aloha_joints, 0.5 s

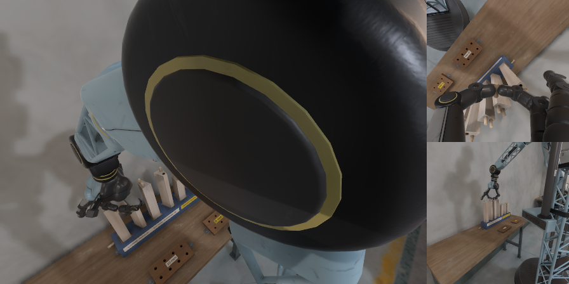R joints -77 14 -29 116 14 46 -38, 406 453 339, 3 13 -99, 22 97 13, 2, tips 0 -16 157, 30 101 173, 0 9 160, -30 106 172. Torso joints 466. Base. Camera 24 193 908, 76 -10 -64, -13 -99 0
[-1.340, 0.241, -0.512, 2.023, 0.253, 0.807, -0.667, 0.01, 0.000, -0.016, 0.157, 0.030, 0.101, 0.173, 0.000, 0.009, 0.160, -0.030, 0.106, 0.172, 0.466, 0.000, 0.000, 0.000]

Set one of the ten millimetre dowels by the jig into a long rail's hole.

[-1.354, 0.160, -0.676, 2.074, 0.269, 0.824, -0.170, 0.00, 0.000, -0.014, 0.156, 0.030, 0.101, 0.173, 0.000, 0.006, 0.158, -0.030, 0.111, 0.168, 0.466, 0.000, 0.000, 0.000]
